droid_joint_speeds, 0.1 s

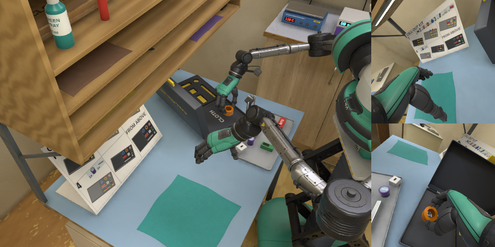R joints 10 60 -16 104 83 -59 -21, 437 -274 889, -13 16 -98, 78 62 0, 34, tips 15 23 124, 24 72 125, 7 71 125, -10 42 56, -22 41 51. L joints 98 46 -100 117 54 -73 79, 489 99 1021, 0 0 -100, -100 0 0, 96, tips 15 12 123, 21 -106 124, 4 -106 125, -13 -107 122, -28 -104 102. Torso joints 321. Base. Camera 536 775 1846, 6 -70 -71, -100 -8 0

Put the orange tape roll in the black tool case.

[0.49, -0.27, -0.13, -0.55, -0.52, 0.05, 0.67, 0.80, 0.000, 0.000, 0.000, 0.000, 0.000, 0.000, 0.000, 0.000, 0.000, 0.000, 0.000, 0.000, 0.000, 0.000, 0.000, 0.00, 0.00, 0.00, 0.00, 0.00, 0.00, 0.00, 0.00, 0.000, 0.000, 0.000, 0.000, 0.000, 0.000, 0.000, 0.000, 0.000, 0.000, 0.000, 0.000, 0.000, 0.000, 0.000, 0.000, 0.000, 0.000, 0.00]
